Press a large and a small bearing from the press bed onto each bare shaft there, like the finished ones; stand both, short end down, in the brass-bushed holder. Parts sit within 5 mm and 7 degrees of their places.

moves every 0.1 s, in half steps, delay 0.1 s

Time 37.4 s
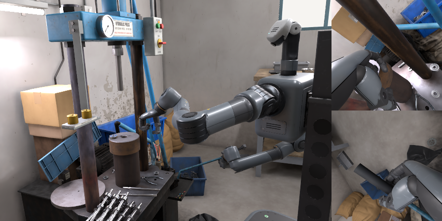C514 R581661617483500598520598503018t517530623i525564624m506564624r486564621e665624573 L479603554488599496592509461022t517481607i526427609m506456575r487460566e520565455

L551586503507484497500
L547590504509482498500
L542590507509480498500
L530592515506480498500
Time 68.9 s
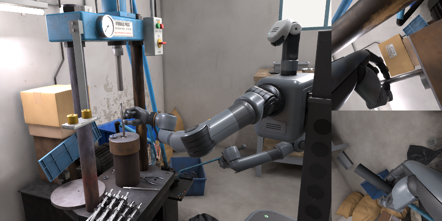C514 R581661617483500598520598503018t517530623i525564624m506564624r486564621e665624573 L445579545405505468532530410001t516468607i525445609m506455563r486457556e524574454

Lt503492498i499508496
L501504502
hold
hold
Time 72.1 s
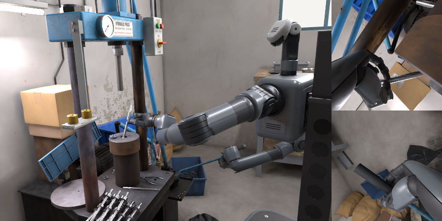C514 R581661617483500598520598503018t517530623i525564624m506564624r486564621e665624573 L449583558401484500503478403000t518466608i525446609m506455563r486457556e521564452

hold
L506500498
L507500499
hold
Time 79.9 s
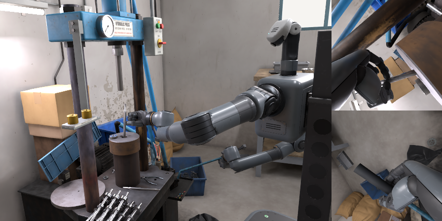C514 R581661617483500598520598503018t517530623i525564624m506564624r486564621e665624573 L447582550401505488511499401000t518466608i525447609m506455563r486457556e524563449

L498498491516486500500
L499498493516486500500
L498496491514488502500
L498496491516488500500
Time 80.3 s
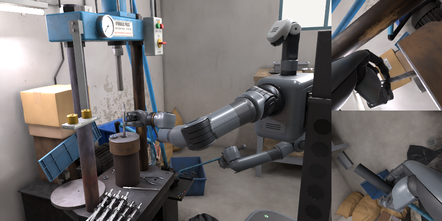C514 R581661617483500598520598503018t517530623i525564624m506564624r486564621e665624573 L446582548402506479521511403000t518466608i525447609m506455563r486457556e524568450

L498496491516486500500
L498498491516486500500e498514510
L499498493513488500500
L501498494510490500500
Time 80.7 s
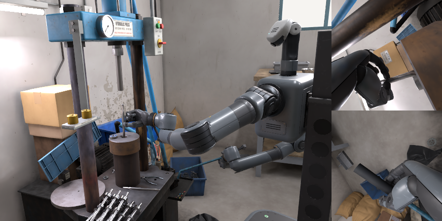C514 R581661617483500598520598503018t517530623i525564624m506564624r486564621e665624573 L446582546404509472530521407000t518467608i525447609m506455563r486457556e524570452

hold
L502498499503498500500
hold
L500500500
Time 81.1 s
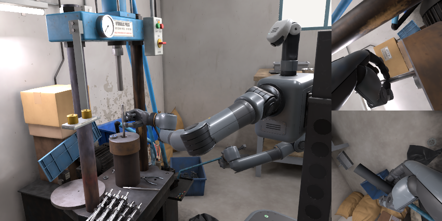C514 R581661617483500598520598503018t517530623i525564624m506564624r486564621e665625573 L446582545406510469533525409000t518467608i525447609m506455563r486457556e524572453

hold
L500504500
L501506502
L501508502
L500508500
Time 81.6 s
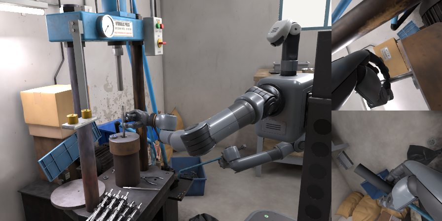C514 R581661617483500598520598503018t517530623i525564624m506564624r486564621e665625573 L446583545406510469533524409000t518467608i525447609m506455563r486457556e524573453

L500510500
L500508500
hold
hold
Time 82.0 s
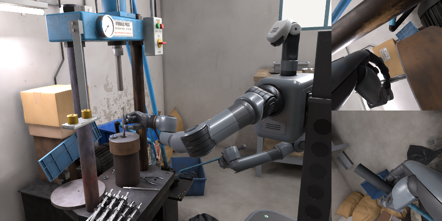C514 R581661617483500598520598503018t517530623i525564624m506564624r486564621e665625573 L446585545406510469533525409000t518467608i525447609m506455563r486457556e524574453

hold
L502504499t500495498i499507495
L502510499498500504500t500496499i500506496
L500516500496500508500t500497499
L500520500498500510500i499505496
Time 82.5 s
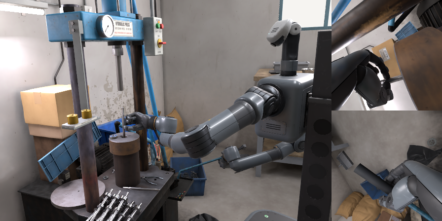C514 R581661617483500598520598503018t517530623i525564624m506564624r486564621e665625573 L446586545405509469533524409000t518467608i525447609m506455563r486457556e524574453

L500518500499500508500t500497499
L501512502498500507500t500498499i500503497m500500501
L501506502t500499500i500501500m500500501
Lt500501500i500499500m500500499
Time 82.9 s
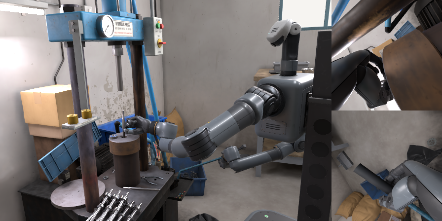C514 R581661617483500598520598503018t517530623i525564624m506564624r486564621e665625573 L446590545405502468531525408000t517467608i525447609m506455563r486457556e525577454

Li500499500m500500499
Lt500502500i500498500
Lt500502500i500497500
Lt500504500i501493500m500500502r500501502
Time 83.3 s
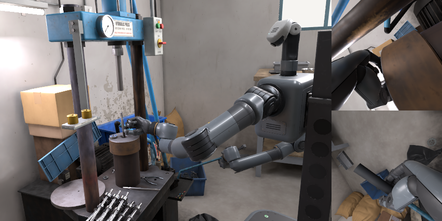C514 R581661617483500598520598503018t517530623i525564624m506564624r486564621e665625573 L446590545405502468531525408002t517469608i525445609m506455563r486457556e525577454

Lt500502500i501492500m500500506r500501505
Lt500500499r500501505
Lt500498500i500498500m500500506r500501505
Lt500497500i500503500m500501507r500502506
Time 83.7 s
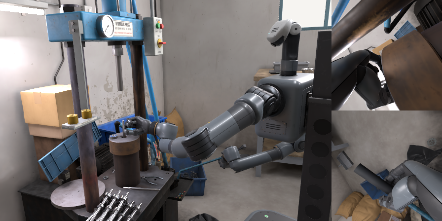C514 R581661617483500598520598503018t517530623i525564624m506564624r486564621e665625573 L446590545405502468531525408008t517471607i525437609m506455568r487458561e525577454

Lt500495500i500505500
hold
Li500505500
Lt500498500i500505500
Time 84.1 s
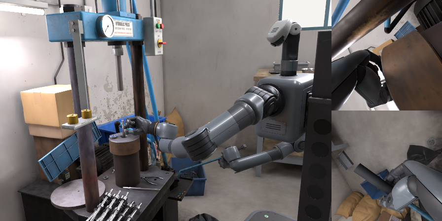C514 R581661617483500598520598503018t517530623i525564624m506564624r486564621e665625573 L446590545405502468531525408002t517467608i525441609m506456574r487460566e525577454

Lt500502500i500501500
Lt500499499i500502498m500500499
Lm500500497r500500497
Lt501496498i500503498
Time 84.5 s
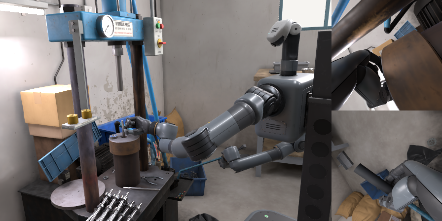C514 R581661617483500598520598503018t517530623i525564624m506564624r486564621e665625573 L446590545405502468531525408001t517467608i525443609m506456574r487460566e525577454

Li500503499m500500497r500500497
Lm500500497r500500497
Lm500500497
Lm500500497r500499498
